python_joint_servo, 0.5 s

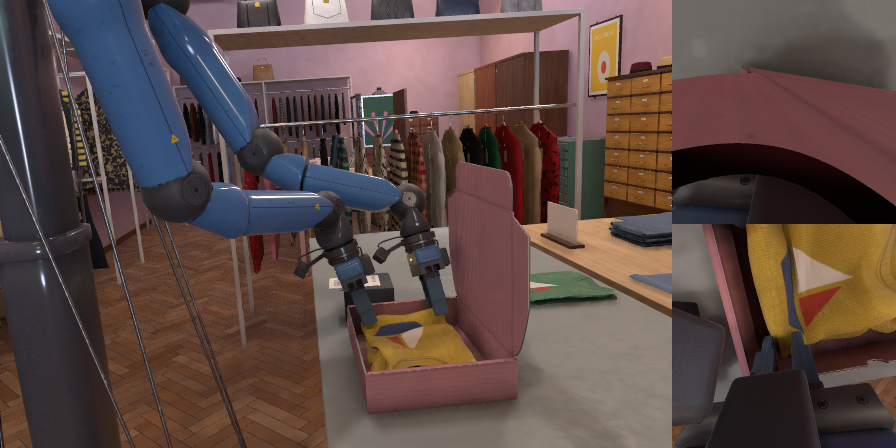R joints -45 10 72 -16 -72 48, 435 53 59, 30 -7 -95, -1 -100 7, 21. L joints -10 22 53 19 -62 4, 579 58 58, 17 -33 -93, -1 -94 33, 21. Torso joints 843. Base. Camera 325 -892 430, 6 98 -19, 99 -8 -7
right.servo_j([-0.781, 0.168, 1.253, -0.281, -1.263, 0.841])
right.gripper.move(0.021)
left.servo_j([-0.181, 0.386, 0.918, 0.337, -1.086, 0.076])
left.gripper.move(0.021)
torso.move(0.843)
base.move(0.000, 0.000, 0.000)

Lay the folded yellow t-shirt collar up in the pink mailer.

right.servo_j([-0.770, 0.118, 1.399, -0.237, -1.300, 0.816])
left.servo_j([-0.145, 0.341, 1.065, 0.368, -1.192, 0.069])
